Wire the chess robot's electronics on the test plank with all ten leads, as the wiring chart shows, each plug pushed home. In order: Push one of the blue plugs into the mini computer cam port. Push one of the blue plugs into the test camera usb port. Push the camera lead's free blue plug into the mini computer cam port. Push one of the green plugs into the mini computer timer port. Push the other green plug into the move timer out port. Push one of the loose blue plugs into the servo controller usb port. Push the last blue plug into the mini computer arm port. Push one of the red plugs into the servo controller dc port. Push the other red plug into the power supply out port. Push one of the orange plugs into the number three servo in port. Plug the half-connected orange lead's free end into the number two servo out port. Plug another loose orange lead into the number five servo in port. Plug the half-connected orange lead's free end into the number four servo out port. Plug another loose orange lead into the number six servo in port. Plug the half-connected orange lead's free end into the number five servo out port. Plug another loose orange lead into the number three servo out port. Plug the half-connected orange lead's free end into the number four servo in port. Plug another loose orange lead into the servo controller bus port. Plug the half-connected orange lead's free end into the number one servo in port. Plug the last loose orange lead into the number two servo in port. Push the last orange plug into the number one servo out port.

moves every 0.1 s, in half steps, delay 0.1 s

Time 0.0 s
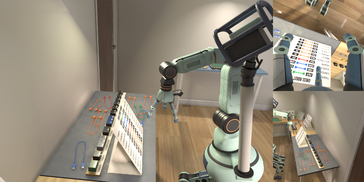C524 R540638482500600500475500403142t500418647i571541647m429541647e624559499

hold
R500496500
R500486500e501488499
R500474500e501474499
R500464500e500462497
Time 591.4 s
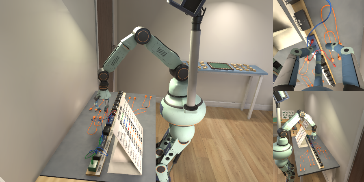C524 R449673555500600499443500582026t500485647i527516646m486508647e509549569

hold
R487498525500512500500
R473496553502526500500
R462500576504540499500
R457506590504554499500
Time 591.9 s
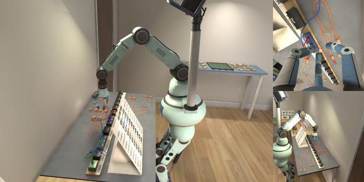C524 R444672565500600501459500591026t500485647i527516646m486508647e507551574

R464514593504562499500
R474518592506566501500
R489524585506564501500
R500528582506564501500
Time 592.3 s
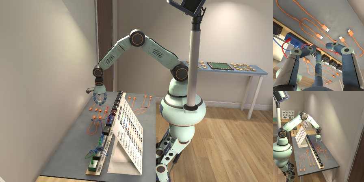C524 R438676585502600503506497600026t500485647i527516646m486508647e502556583

R510532580506564501500
R517536580507564503500
R521540583507564503500
R524542585507564503500
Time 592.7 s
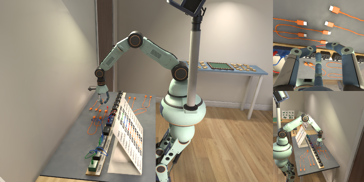C524 R441684603503600506552493585026t500485647i527516646m486508647e500560591

R524552587507560503500
R520558579507550503500
R514560552504532501500
R505556519502514501500
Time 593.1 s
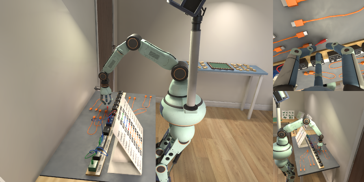C524 R446696619505600508579492561026t500485647i527516646m486508647e497568600

R500536502
hold
hold
R502500500
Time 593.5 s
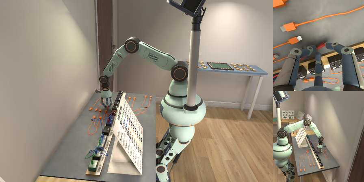C524 R446700619504600508580492559026t500485647i527516646m486508647e496571601

hold
R500508498500498500500
R500516498500496500500
R500516500
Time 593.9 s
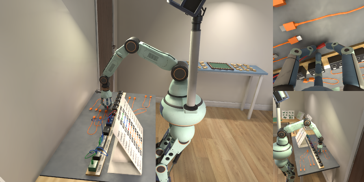C524 R446702619504600508579492560026t500485647i527516646m486508647e495572601

R500510500
R500506500
R500506500
hold
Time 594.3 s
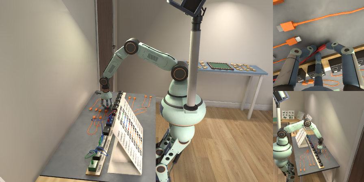C524 R446704619504600508579492561026t500485647i528516646m486508647e495573601

Ri500500501
Ri500499501
hold
Ri499498501
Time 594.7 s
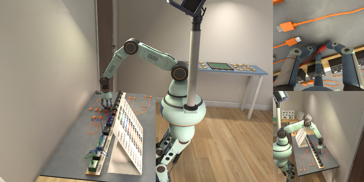C524 R446704619504600509579492561027t500485647i529517647m486508647e495573601

Ri498497500
Ri497497499
Ri496498499
Ri496499498
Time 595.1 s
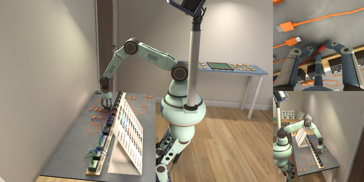C524 R446704619504600509579492561025t500485647i527514647m486508647e495573601

Ri497501499
Ri500502499
Ri502502501
Ri503501501
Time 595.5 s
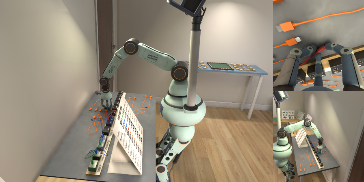C524 R446704619504600508579492561025t500485647i525516646m486508647e495574601

hold
hold
hold
hold
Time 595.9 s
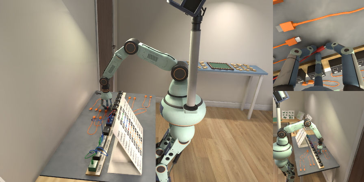C524 R446704619504600508579492561026t500485647i527516646m486508647e495574601

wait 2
R500494500
R500490498
R501490494500498500500
R504494489
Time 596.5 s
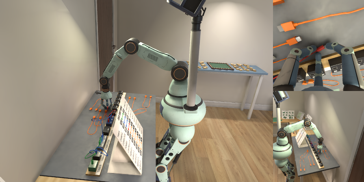C524 R446703619504600508579492561026t500485647i527516646m486508647e495572600

R502500491
R501506496
R500508500
R500506500
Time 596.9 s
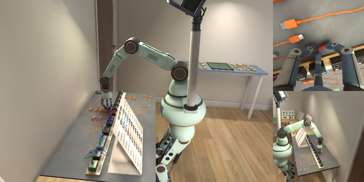C524 R446703617504600509579492561026t500485647i527516646m486508647e495573600

hold
hold
R500502502i501500500
Ri501499500
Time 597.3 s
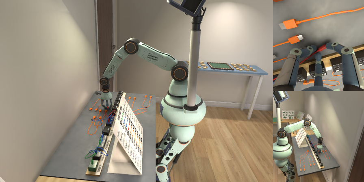C524 R446704617504600509579492561026t500485647i528516647m486508647e495573600

hold
hold
Ri500500501
Ri499500501
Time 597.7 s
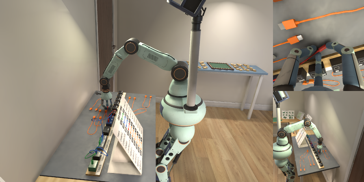C524 R446704618504600509579492561026t500485647i528515647m486508647e495573600

R500502500502500500500i498501501
R500502500504500501500
R500504498504500501500i497501499
Ri498500499
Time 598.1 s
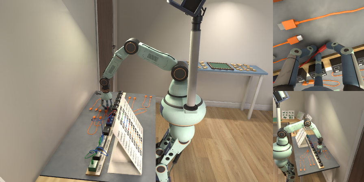C524 R446704618504599511579491561026t500485647i528517648m486508647e495573599

R500502500i500500499
Ri501499499
Ri502499500
hold
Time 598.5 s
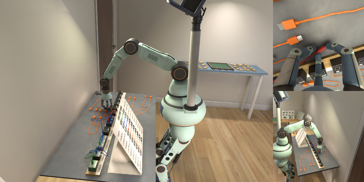C524 R446704618504599511579490561026t500485647i527516646m486508647e495573599

hold
hold
R500494500
R500488500
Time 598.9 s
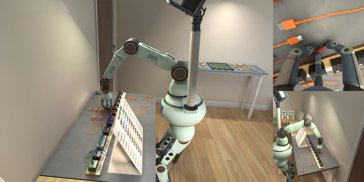C524 R446704618504599511579490561026t500485647i528516647m486508647e495573599

R503490495502498500500
R506496492504496501500
R504502493
R501506498
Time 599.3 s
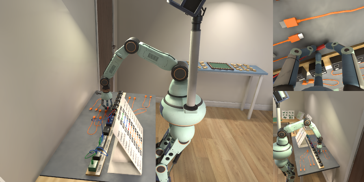C524 R447703617503599513578490562026t500485647i528516647m486508647e495571598

R500506500
R500506500
hold
R500504500
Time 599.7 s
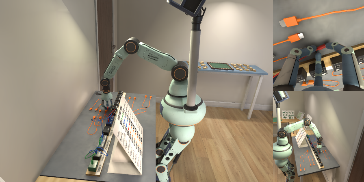C524 R447704616503599513578490562025t500485647i528516647m487507647e495572598

Rm499501500
Rm499502500
hold
Ri499501500m498503501
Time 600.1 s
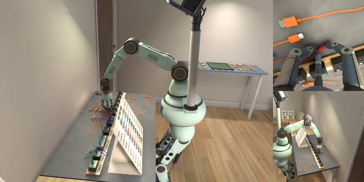C524 R447704617503599513578489562025t500485647i528516647m487507646e495572598

Rm497503502
hold
Rm497503502
R500502502i500499500
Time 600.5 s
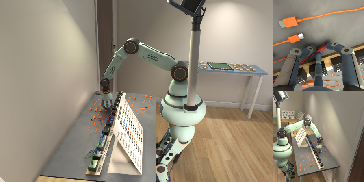C524 R447704617503599513578489562026t500485647i527517647m486508647e495572598

hold
Ri501498501m499502500
Ri501498501m500501499
hold
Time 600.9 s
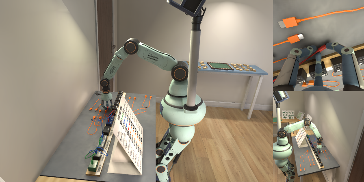C524 R447704617503599513578489562027t500485647i528516647m486508647e495572598

Rm500501499
Ri498500499
Ri498502499
Rm499502501
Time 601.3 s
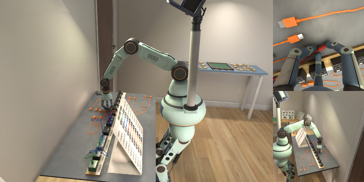C524 R447704617503599513578489562025t500485647i528515647m487507646e495572598

hold
hold
Ri501499500m500501501
hold
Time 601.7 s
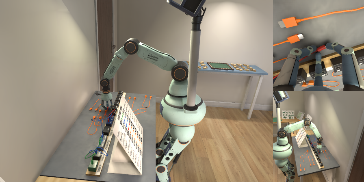C524 R447704617503599513578489562025t500485647i527517647m487508646e495572598

Rm500501501
Rm499501501
hold
Rm498501501
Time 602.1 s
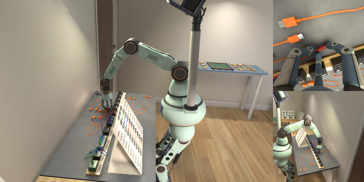C524 R447704617503599513578489562025t500485647i528516647m487508647e495572598

Rm498501500
hold
Rm497502500
Rm497502499
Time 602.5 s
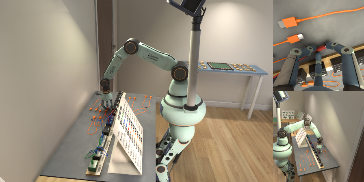C524 R447704617503599513578489562026t500485647i528516647m487508647e495572598

hold
Rm497501500
Rm497501502
Rm499500501
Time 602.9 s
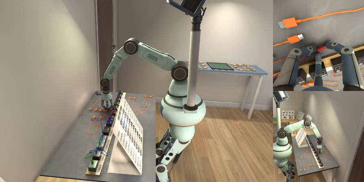C524 R447704617503599513578489562026t500485647i528516647m487507646e495573598

R500498500m501500501
R497498503
R496498509m501500501
R496498517m500500501
R494500518m499500500
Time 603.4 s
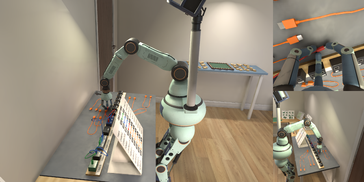C524 R446704619503599513578489562025t500485647i528516647m488507647e495573599

R491500512
R487500507
R484500504
R488500501
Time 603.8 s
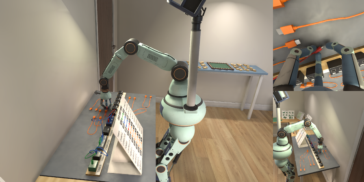C524 R443704621503599513578489562026t500485647i528516647m487508646e494574600

R494496499
R499490496
R502484491
R501486485
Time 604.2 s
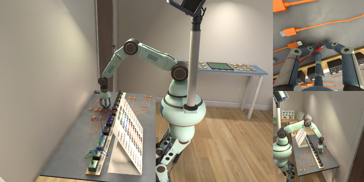C524 R443702620503599513578490562026t500485647i528516647m487507646e495573599

R501492479
R502496483
R500498492
hold
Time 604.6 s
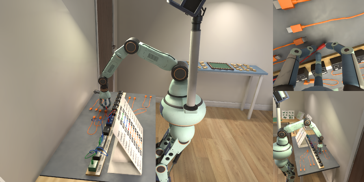C524 R443700617503599513578490562026t500485647i528516647m487507646e495572597

hold
hold
hold
hold
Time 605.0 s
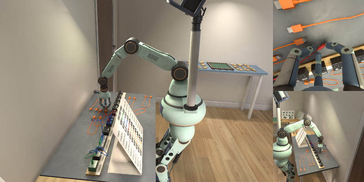C524 R443700617503599513578490562026t500485647i528516647m487507646e495572597

R504502501500494502500
R507504503499488504500
R509508504499488504500
R509510502499490504500
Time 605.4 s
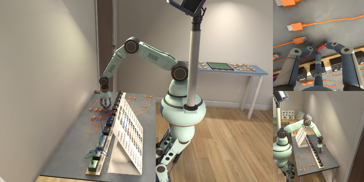C524 R444701617500599513574491567026t500485647i528516647m487507646e496571598

R504510501
R502508501
R500508500
R500506500
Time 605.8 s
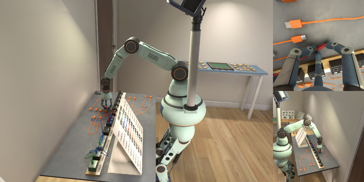C524 R445703617498599513572492569026t500485647i528516647m487507646e495571598

R500504500
R500502502
Ri500501500
hold
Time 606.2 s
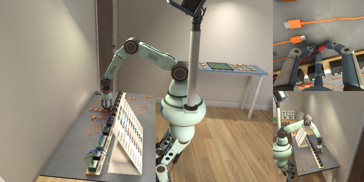C524 R445704617498599513572492569026t500485647i528516647m487507646e495572599

Ri499501500
hold
hold
Ri500499500
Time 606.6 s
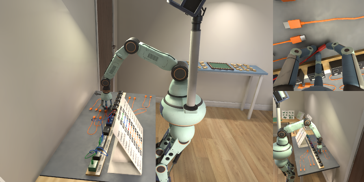C524 R445704617498599513572492569026t500485647i528517647m487507646e495572599

hold
Ri500498500
Ri500498500
Rt500502500m502499500
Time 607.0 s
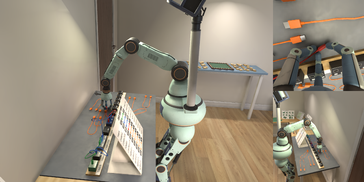C524 R445704617498599513572492569026t500485647i528515647m487507646e495572599

Rt500504500i499500500m503498500
Rt500504500i499501500
Rt500504500i499502500m503498500
Ri499502500m503499500
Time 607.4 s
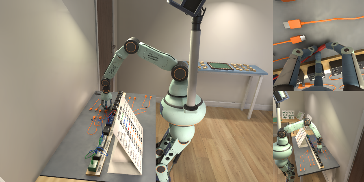C524 R445704617498599513572492569021t500489647i528516647m489506647e495572599

Rm502499500
Rt500502500m503499500
Rm504498499
Rt500503499i501499500m505498499
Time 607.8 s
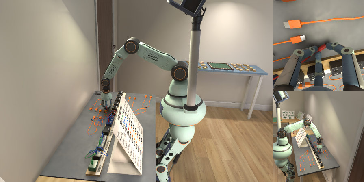C524 R445704617498599513572492569020t500490647i527517647m491506647e495572598

Ri502497500m505497498
Rt500503498i502496500m505497497
R498502500i501496500m503497498
hold
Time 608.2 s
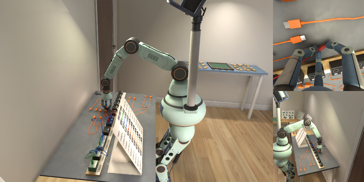C524 R445704617498599513572492569019t500490647i529514647m492505647e495572599

hold
Rt500498500i497504500m498501500
Rt500496499i496504500m497501500
Ri496504500m497501500
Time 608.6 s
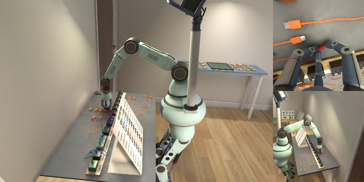C524 R445704617498599513572492569021t500488646i528517647m490506647e495572598

Rt500496500i497503500m498501500
Rt500499501i499500500m500501500
Ri501498500m501500500
Ri503495500
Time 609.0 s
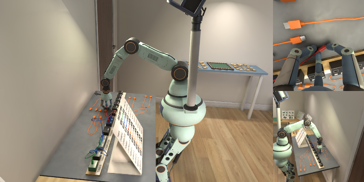C524 R445704617498599513572492569024t500486647i526518647m489507647e495572599

Rt500501500i503495500
Ri503495500
Ri501498500
Ri499501500
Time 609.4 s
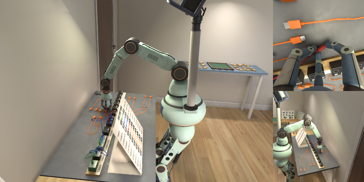C524 R445704617498599513572492569023t500486647i530513647m490507647e495572599

Ri498503500
hold
hold
R500496500
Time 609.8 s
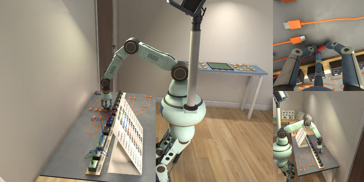C524 R445704617498599513572492569023t500486647i528516647m490507647e495572599

R502494500502500500500
R504496499504500501500m499500500
R505502497504500501500
R503504497504500501500
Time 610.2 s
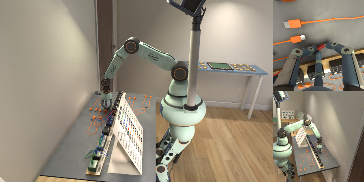C524 R445703617498599515572491569023t500486647i528516647m489507647e495571598

R502504500
R500504500
R500504500
hold
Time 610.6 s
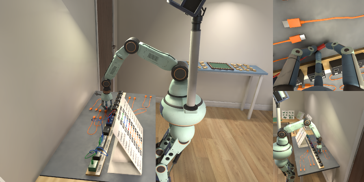C524 R445704617498599516572491568023t500486647i528516647m489507647e495571597

hold
hold
hold
Rt500502500m501499499
hold
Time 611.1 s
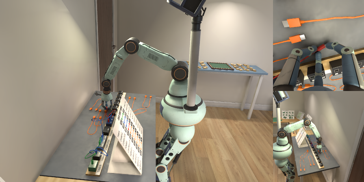C524 R445704617498599516572491568023t500487647i528516647m489507647e495572597

hold
hold
hold
hold
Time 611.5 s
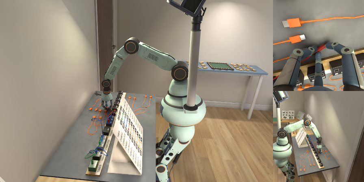C524 R445704617498599516572491568021t500488647i528516647m490506646e495572597

hold
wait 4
R500502500
hold
R500502500
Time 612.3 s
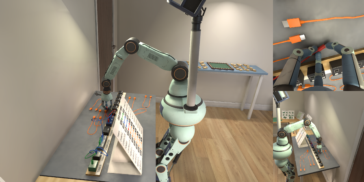C524 R445704617498599516572491569021t500488647i528516647m490506646e495572597

Ri499500500
hold
Ri498500500
hold
Rt500499500i498500499
